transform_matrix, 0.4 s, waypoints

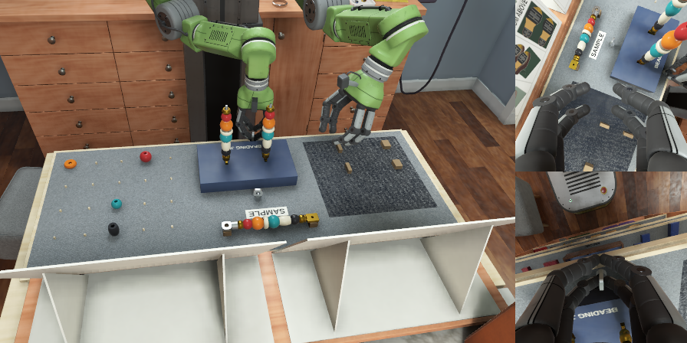R 399 39 37, 1 0 -100, 22 98 1, 0, tips 18 -8 146, 18 5 147, -18 9 147, -18 -9 147. L 592 188 179, 15 -40 -90, -94 -34 0, 31, tips 18 23 147, 18 -23 147, -18 -24 146, -18 24 147. Base. Camera 1249 -132 757, -69 16 -71, 16 99 6
right matrix: -0.975 0.222 0.006 0.399 0.222 0.975 0.005 0.039 -0.005 0.006 -1.000 0.037; gripper: 0.000; thumb: 0.018 -0.008 0.146; index: 0.018 0.005 0.147; middle: -0.018 0.009 0.147; ring: -0.018 -0.009 0.147
left matrix: 0.310 -0.939 0.147 0.592 -0.849 -0.343 -0.402 0.188 0.428 0.000 -0.904 0.179; gripper: 0.031; thumb: 0.018 0.023 0.147; index: 0.018 -0.023 0.147; middle: -0.018 -0.024 0.146; ring: -0.018 0.024 0.147
base: 0.000 0.000 0.000

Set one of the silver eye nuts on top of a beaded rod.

right matrix: -0.976 0.219 0.000 0.399 0.219 0.976 0.001 0.041 0.000 0.001 -1.000 0.070; thumb: 0.018 -0.005 0.145; index: 0.018 -0.001 0.144; middle: -0.018 0.002 0.144; ring: -0.018 -0.002 0.144
left matrix: 0.306 -0.940 0.150 0.592 -0.846 -0.341 -0.409 0.188 0.436 -0.002 -0.900 0.179; thumb: 0.018 0.024 0.146; index: 0.018 -0.024 0.147; ring: -0.018 0.025 0.147
base: 0.001 -0.001 -0.001
